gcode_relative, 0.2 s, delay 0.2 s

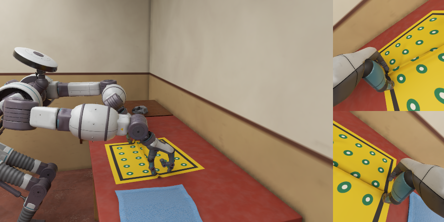R 842 -650 820, 1 0 -100, 98 18 1, 33, tips 21 21 153, 21 94 155, 9 54 92. L 749 -288 820, 0 -1 -100, -98 -18 0, 24, tips 21 -28 153, 22 -90 154, 9 -55 92. Base. Camera 655 -1689 1379, 18 95 -26, 98 -18 4

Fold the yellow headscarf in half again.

T1 G91 G1 X-0.8 Y-1.0 Z0.1 A0.0 B0.0 C0.0 S0.0
T1 M100 (thumb) -0.1 0.9 0.6
T1 M100 (index) 0.3 -0.7 0.4
T1 M100 (middle) 0.1 0.2 -3.5
T2 G91 G1 X-0.5 Y-0.2 Z0.3 A0.0 B0.0 C0.0 S0.0
T2 M100 (thumb) 0.5 -1.9 -0.9
T2 M100 (index) 0.9 2.1 -0.9
T2 M100 (middle) 0.1 -0.2 -3.4
